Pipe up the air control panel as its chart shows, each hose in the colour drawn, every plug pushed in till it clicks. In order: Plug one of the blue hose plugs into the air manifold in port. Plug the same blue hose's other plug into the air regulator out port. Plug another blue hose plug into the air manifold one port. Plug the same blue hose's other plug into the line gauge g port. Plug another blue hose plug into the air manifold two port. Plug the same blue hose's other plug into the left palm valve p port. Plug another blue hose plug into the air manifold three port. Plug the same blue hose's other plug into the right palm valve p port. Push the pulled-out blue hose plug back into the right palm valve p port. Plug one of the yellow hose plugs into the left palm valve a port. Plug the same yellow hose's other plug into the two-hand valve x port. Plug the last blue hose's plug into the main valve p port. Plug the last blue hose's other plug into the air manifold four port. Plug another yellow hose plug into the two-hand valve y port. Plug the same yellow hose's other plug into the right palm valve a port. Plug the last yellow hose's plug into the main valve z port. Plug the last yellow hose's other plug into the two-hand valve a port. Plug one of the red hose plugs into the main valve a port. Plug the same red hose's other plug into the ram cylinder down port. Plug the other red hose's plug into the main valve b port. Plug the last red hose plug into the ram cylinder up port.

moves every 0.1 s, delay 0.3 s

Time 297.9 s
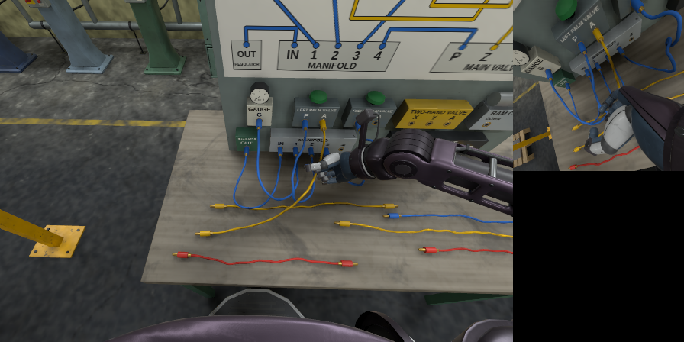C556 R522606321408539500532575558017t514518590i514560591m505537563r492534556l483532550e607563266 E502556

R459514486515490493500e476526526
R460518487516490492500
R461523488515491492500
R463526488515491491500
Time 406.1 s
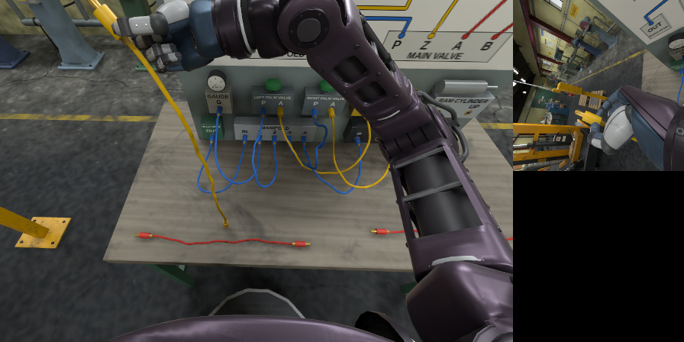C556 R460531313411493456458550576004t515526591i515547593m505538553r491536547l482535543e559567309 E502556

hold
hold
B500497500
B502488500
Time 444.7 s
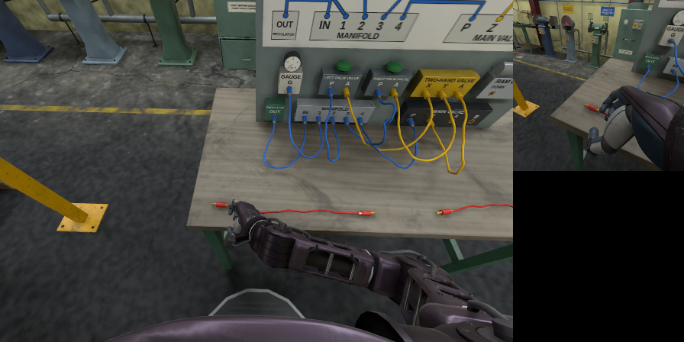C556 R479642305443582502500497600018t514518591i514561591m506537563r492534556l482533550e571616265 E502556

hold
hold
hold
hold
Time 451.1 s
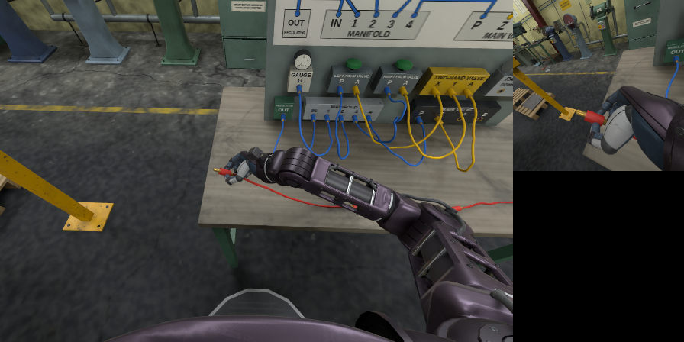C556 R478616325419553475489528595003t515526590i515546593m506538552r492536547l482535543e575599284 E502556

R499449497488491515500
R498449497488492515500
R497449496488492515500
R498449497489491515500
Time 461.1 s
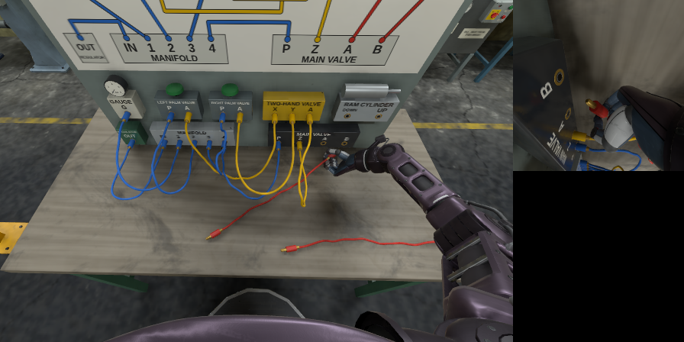C556 R550645363419505558495599484000t514533588i517538590m506538552r491536546l481535542e587595277 E502556

hold
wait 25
R501499495503497494500
R503499491506494487500
R505498488507492483500
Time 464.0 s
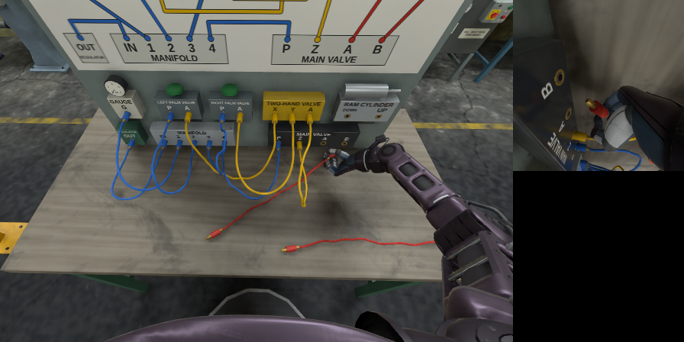C556 R550645363419505558495599485000t514533588i517538590m506538552r491536546l481535542e587594277 E502556

R505498488507492483500
R504498488507491484500
R504499489507491484500i505482480
R504499489507492484500t504515490i505485485m500501498r500501499l500501499
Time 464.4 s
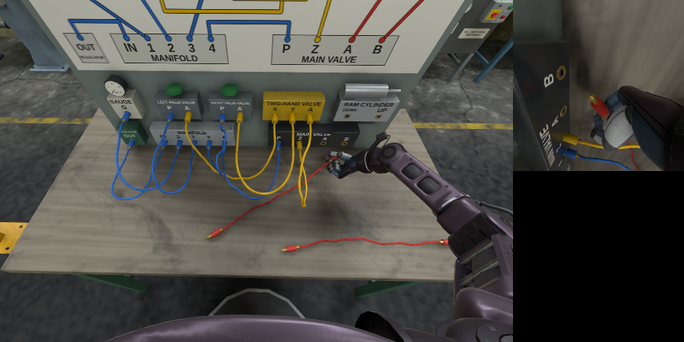C556 R552645359416515553513599492000t514533588i517538590m506538552r491536546l481535542e590592275 E502556

R504499489507492484500t503511493i504489489r500501498
R503499490507492484500t502505496i503493493l500501499e510488496
R503500491507492483500t501499500i501502499m500501498r500501498l500501499
R502500491507491483500t501496501i501503500m500500499r500501500
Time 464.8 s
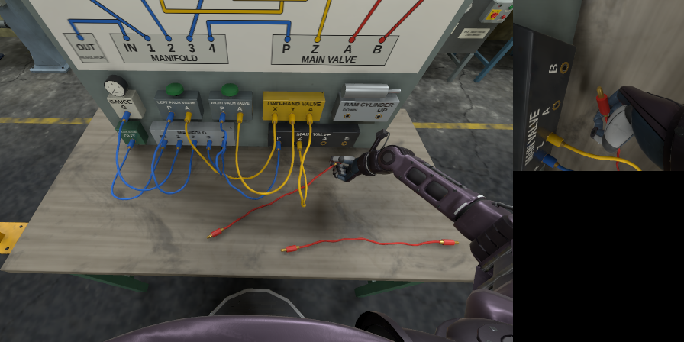C556 R554646355416529545535593505000t514533588i517538590m506539551r491537546l481536542e595588272 E502556

R502501491507491484500t500496501i501501500m500499503r500499502l501499502
R502501492507492483500t500497501i500503501m500498505r500499504l502498503
R502502493507492483500t501508496i501494495m500498505r500498504l501498504
R501502493507492483500t503518490i503486488
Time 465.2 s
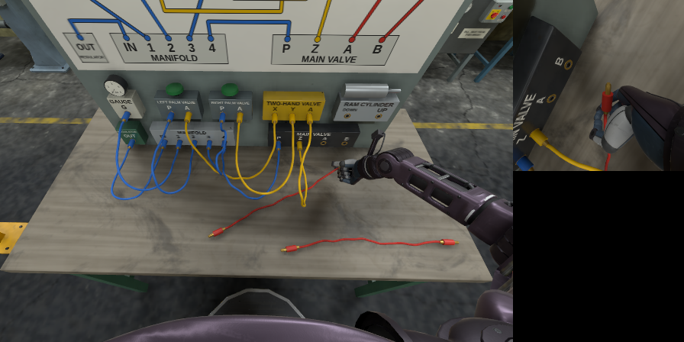C556 R556646351419545538554582519000t514531588i518541590m506539550r491537545l481537541e599584270 E502556

R502502492506492484500t504521486i506480481m499500500r500501500l500500501
R502502492507492484500i506480482m500501499r500501499l500501499
R502502493507491484500t504521486m500501498r500501498
R501502493507491484500i506480480l500500499
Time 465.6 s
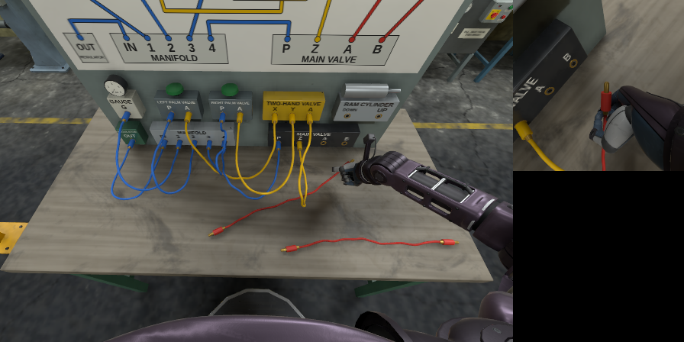C556 R557648348427559535568565533000t514532588i517541589m506537555r491535549l482534545e600583268 E502556

R501501493507492483500t504522484
R501502492507492483500i506480479
R501502492507492484500l501500499
R501502493507492484500t504522485i505480480
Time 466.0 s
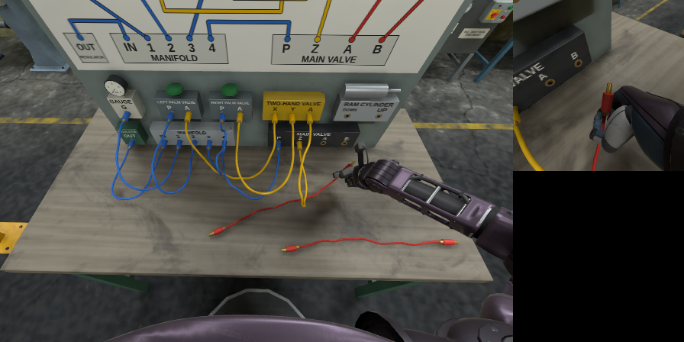C556 R559649345438571533576545547000t514531589i516540591m506538553r491536548l481535543e601583266 E502556

R501504493507492484500
R500507493507492485500t504520486i505481482e499504497
R500512492507493485500t503516489i504484485m500500499r500501499l500501500e498506497
R500518492506493486500t502512493i503488489m500501498r500501498l500501499
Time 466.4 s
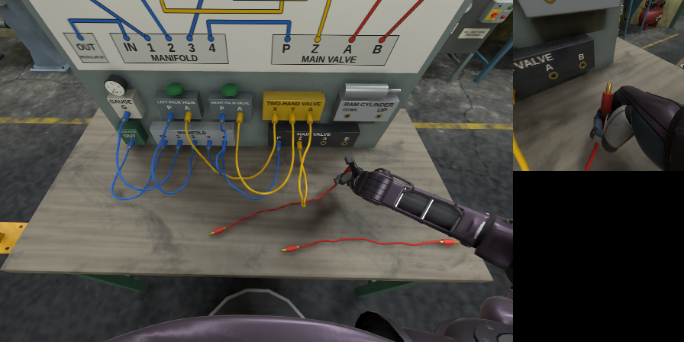C556 R560650343451580534578522559000t514533589i517539591m506538553r492536547l482535543e601585264 E502556

R499522492505494488500t502509495i502490492
R499515494t502501506i500499504m500500502r500499501l500500501
R499506497501499497500t501480516i496526516m500497505r500499503l500499504
Rt495461513i496547512m500498510r500497506l501498507
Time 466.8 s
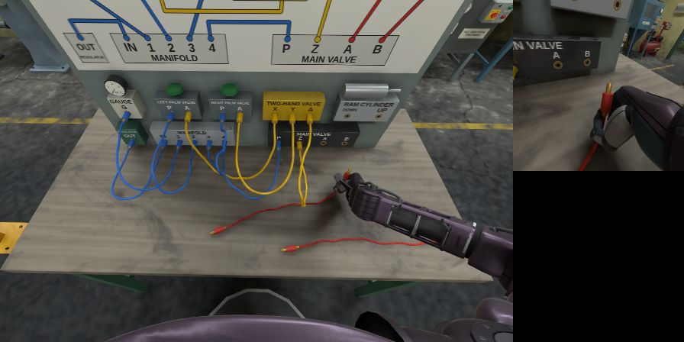C556 R561656340464586537574502568000t514533589i517539591m506538552r492537546l482536542e600588263 E502556

R499500500t499459505i497545504r500498507l501498504
Rt499473498i500530495r500499503l500499502
Ri500509498m500501502r500500502l500500501
Rt500498499r500500502
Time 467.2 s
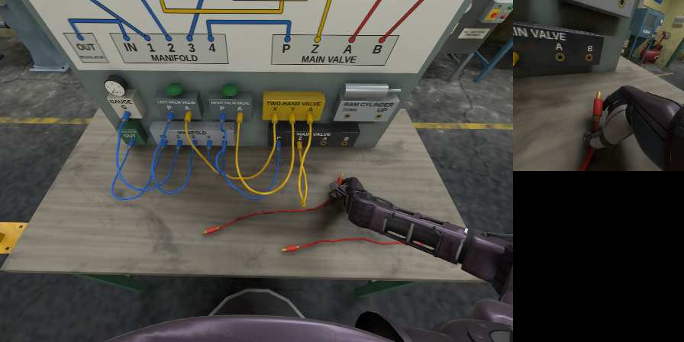C556 R561659339467587538572497569036t512506605i513574607m506536559r492534551l482534547e599590262 E502556

Ri500498501l500500501
Rr500500502l500500501
hold
hold
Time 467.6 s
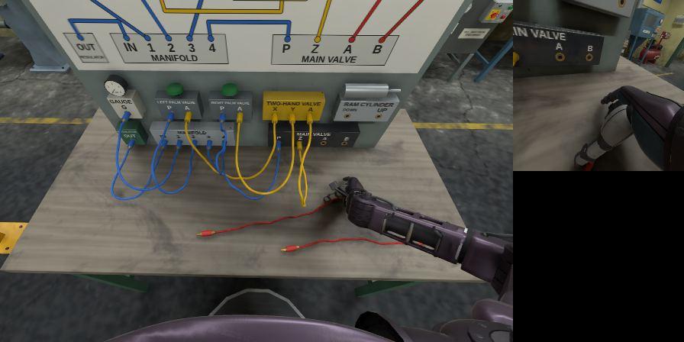C556 R561659339467587538572497569062t513489603i513590603m506537562r492534554l482534548e599590262 E502556

hold
hold
hold
hold
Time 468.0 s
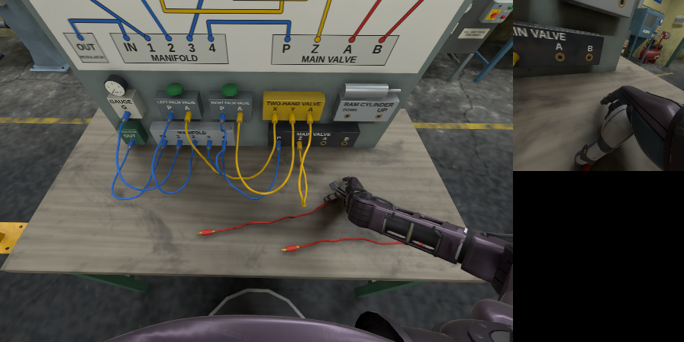C556 R561659339467587538572497569061t513489603i513589604m506537562r492534556l482534549e599590262 E502556

hold
hold
hold
hold
R500499500
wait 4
R500486501500499500500
R500473500501497500500
R502468493501492501500
R503472484502487503500
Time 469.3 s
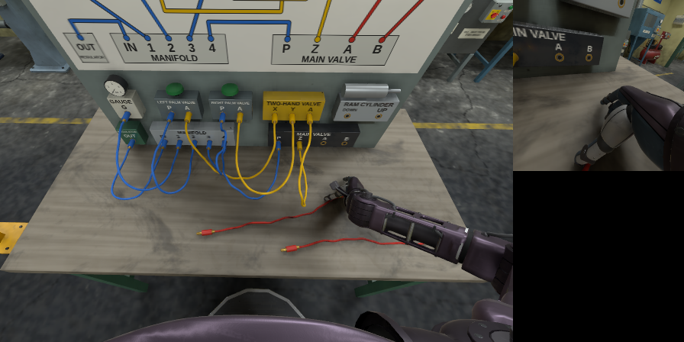C556 R561658339467587538572497569061t513489603i513589604m506537562r492534556l482534549e599590262 E502556

R505474478502484504500
R505474476502482504500
R505475476502481503500
R504477477502482503500
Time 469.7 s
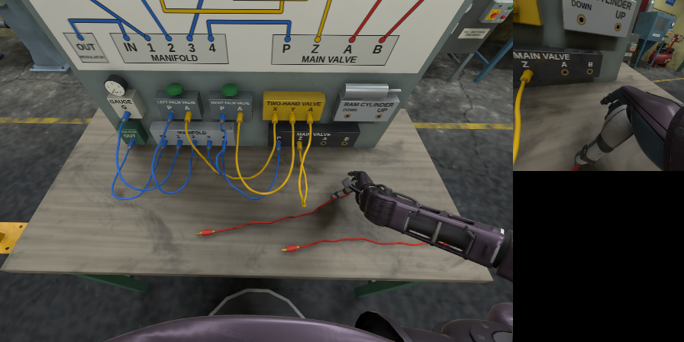C556 R562647335461585535563498577061t513489603i513589604m506537562r492534556l482534549e604582258 E502556

R502485485502488502500
hold
R499499499500499501500
hold
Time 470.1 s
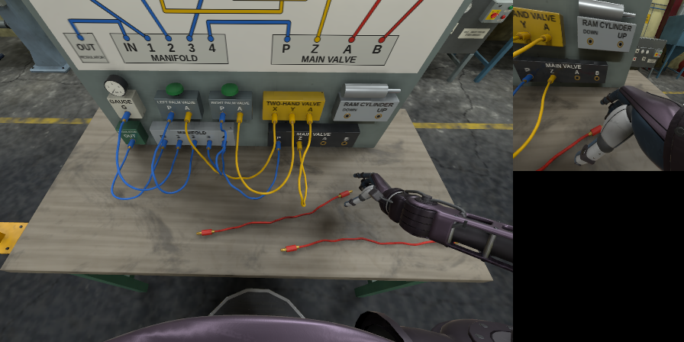C556 R564637326450583526543497590061t513489603i513589604m506537562r492534556l482534549e611570249 E502556

hold
hold
hold
hold
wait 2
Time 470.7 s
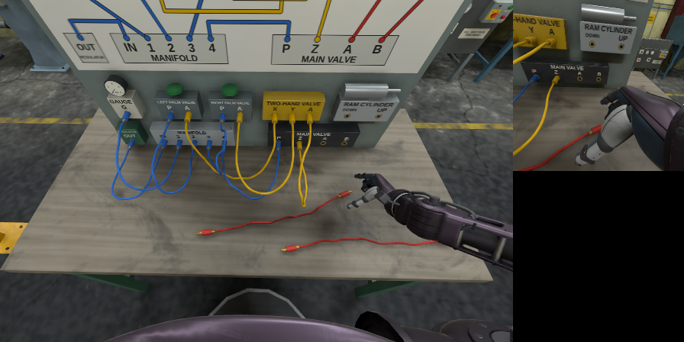C556 R564636325449582526541497591061t513489603i513589604m506537562r492534556l482534549e612567247 E502556

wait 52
R489480500500495500500t500506501i500493501l501499501
R478460500500491500500t501512498i500489497
R469452499500489500500t500517491i500487492
R464456498500488500500t500514488i500488487
R458465499500488500500t499511490i500490490
R451472500500488500500t500510495i500490495e495505522
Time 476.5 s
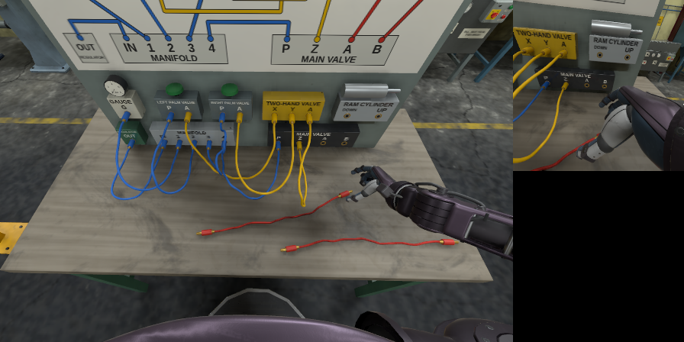C556 R558627325447582522534497594047t513499602i513578603m506537562r492534556l482533550e613564247 E502556

R447479502500488500500t500506499i500499500e491511531
R445483504500488500500t500508498i501492498m500500499r500500499l500500499e487514537
R445487507500488500500t501503500i501496500m499500500l499500500e482517542
R444489510500488500500t501501500l499500500e477517546
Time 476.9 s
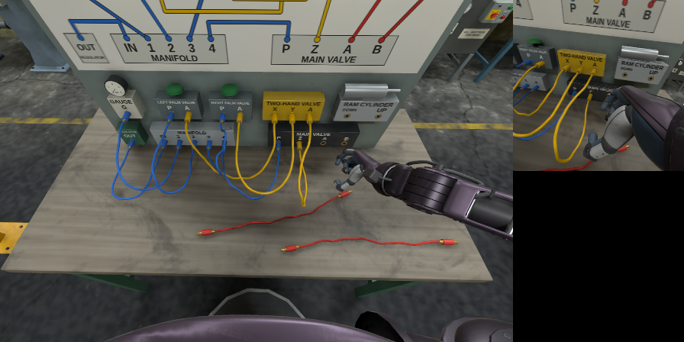C556 R541613325444582513519497598024t513514591i513565592m506537562r492534556l483533550e612564251 E502556

R443491512500488500500l500500501e472515548
R445492512500489500500t500504498i501492497m500500499l501500499e470512545
R464495508t501514495i503484493m501500497r500500498l501500498
Rt500499500i500502500m500500501r500500501l501500500
